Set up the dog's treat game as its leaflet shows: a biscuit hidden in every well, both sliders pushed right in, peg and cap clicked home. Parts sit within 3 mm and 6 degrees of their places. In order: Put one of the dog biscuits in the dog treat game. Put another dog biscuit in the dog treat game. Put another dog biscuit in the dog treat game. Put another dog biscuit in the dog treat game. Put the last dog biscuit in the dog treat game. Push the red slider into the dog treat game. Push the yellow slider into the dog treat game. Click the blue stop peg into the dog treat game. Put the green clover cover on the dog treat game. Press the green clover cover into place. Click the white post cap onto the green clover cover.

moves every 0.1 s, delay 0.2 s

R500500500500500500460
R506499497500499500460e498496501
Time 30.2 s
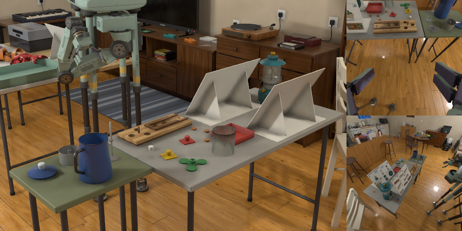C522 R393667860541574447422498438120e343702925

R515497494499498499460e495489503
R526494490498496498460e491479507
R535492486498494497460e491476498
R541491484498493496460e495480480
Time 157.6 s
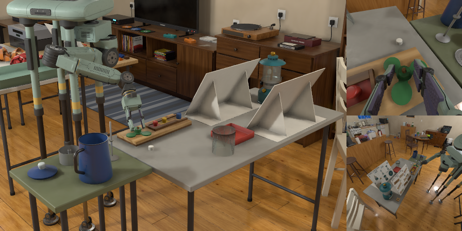C522 R459717765525567430406500466042e358645807

R508483487501504500500e512488495
R516489474502506500500e524492487
R523494465502507500500e531498482
R524498462501507501500e536504480
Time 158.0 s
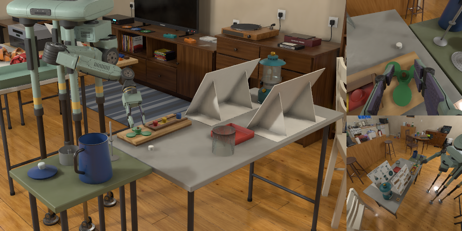C522 R460712762524567430405500469045e360642807

R524502461501508501500e537507480
R522507463502508500500e535508483
R517514470501507500500e529513486
R511520479500505500500
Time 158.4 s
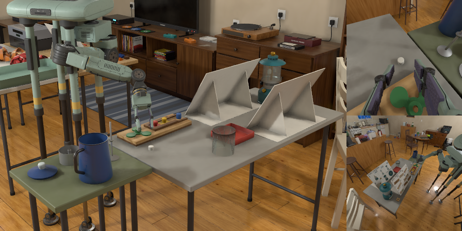C522 R470711746515569430402500479045e374642798

R505521488500503500500
R502516493500502500500
R499509497
hold
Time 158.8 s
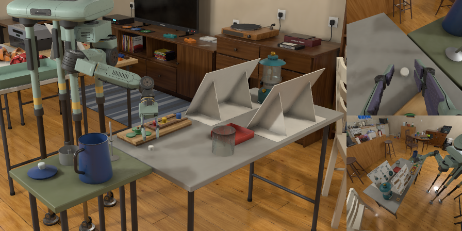C522 R475718736509571430401500487045e384648793

hold
hold
R501506499
R501512498
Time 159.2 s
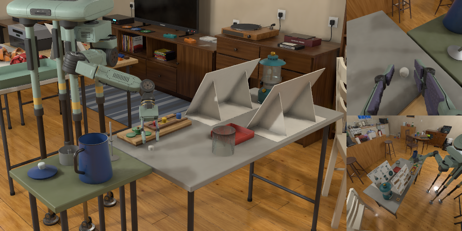C522 R475720735509571430401500488045e385650793

R501513498
R500511498
hold
R500502500
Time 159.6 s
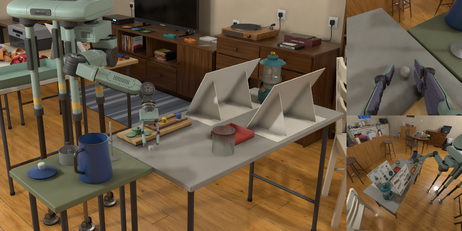C522 R475724735509571430401500488045e386652792

hold
R500500500500500500465
hold
hold
hold
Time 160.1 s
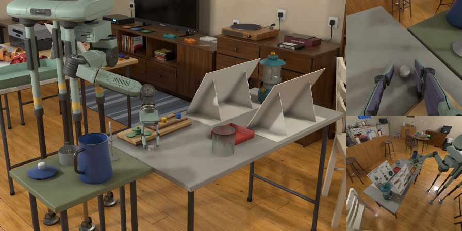C522 R475726735509571430401500488045e386654792

hold
hold
hold
hold
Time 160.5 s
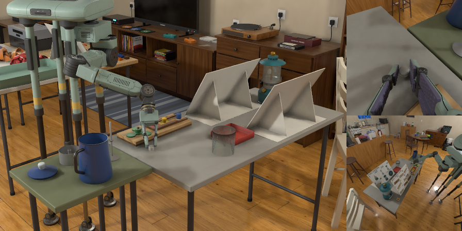C522 R475726735509571430401500488024e386654792

hold
hold
R500489500500499500500
R500476501500498500500
R498462503501497500500e492474507
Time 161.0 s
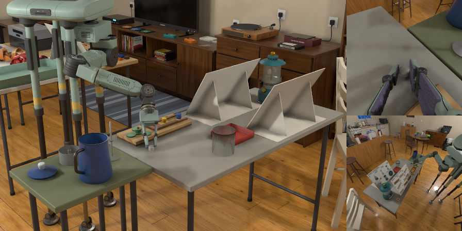C522 R475726735509571430401500488023e386654792

R496457507500497500500
R488464521500496500500
R480475536500495500500
R475488544500495500500
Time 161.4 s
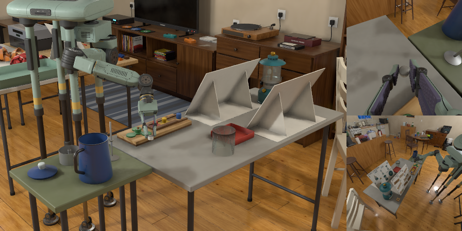C522 R475712736512571430401500484023e382644795

R474497545500496500500
R476503542500497500500e471491518
R478507538501497500500
R486512524501498501500
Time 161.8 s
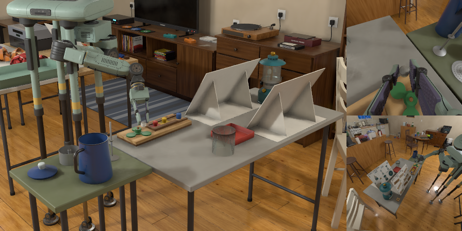C522 R465704754517570431403501477023e368638803

R495515510
R500511502
R500505500500499500500
hold
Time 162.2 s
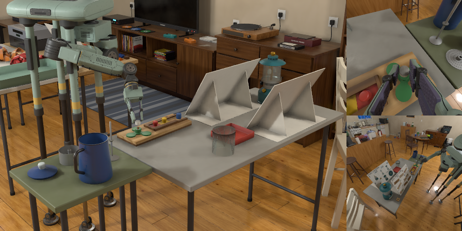C522 R459709765519571432403500474023e361638807

hold
hold
R500501500
R499503500
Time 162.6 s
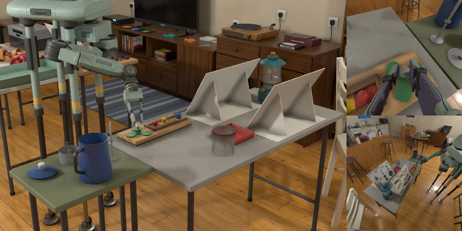C522 R459710765519571432404500473023e361639807

R500505499
R500505500
R500505500
R500505500
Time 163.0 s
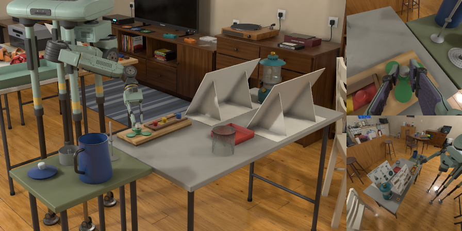C522 R459711764519571432404500473023e361639807

R500505500
R500506500
R500506500
R500507500
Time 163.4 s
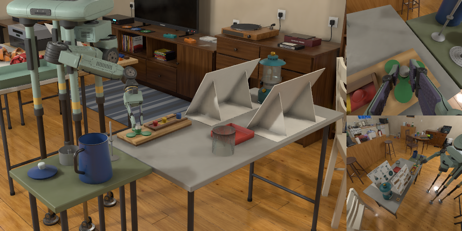C522 R459713765519571432404500473023e361641806

R500509500
R500510499
R500513499
R500500499
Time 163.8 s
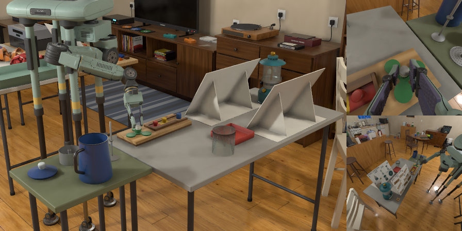C522 R459714765519569431404500473023e362642805

R500499499502500500500
hold
hold
hold
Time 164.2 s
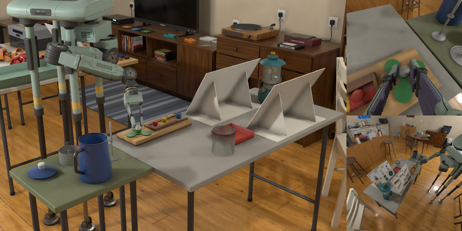C522 R459714765520570432404501473024e361642806

hold
R500498499500501500500
R500497499
hold
R499497500500500500500
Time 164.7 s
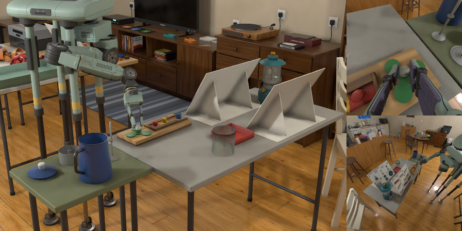C522 R459714765519571432404500473024e361642806

hold
hold
R499499500500500500516
R499500501
